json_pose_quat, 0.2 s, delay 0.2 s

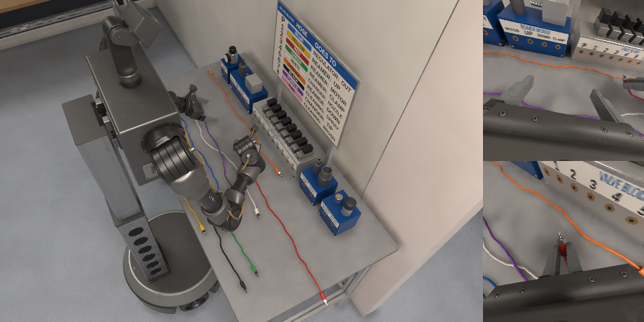R 457 13 55, 35 49 -80, 78 -62 -4, 14. L 377 236 119, 81 -5 -58, -7 -100 0, 110. Base. Camera -52 -906 1437, 26 51 -82, 89 -46 0
{"right": {"position": [0.457, 0.013, 0.055], "rotation": [0.155, -0.855, -0.408, -0.280], "gripper": 0.014}, "left": {"position": [0.377, 0.236, 0.119], "rotation": [0.014, 0.889, -0.031, 0.457], "gripper": 0.110}, "base": [0.000, 0.000, 0.000]}

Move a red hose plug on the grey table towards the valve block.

{"right": {"position": [0.459, 0.108, 0.036], "rotation": [0.171, -0.808, -0.519, -0.220], "gripper": 0.000}, "left": {"position": [0.377, 0.236, 0.118]}, "base": [0.000, 0.000, -0.001]}
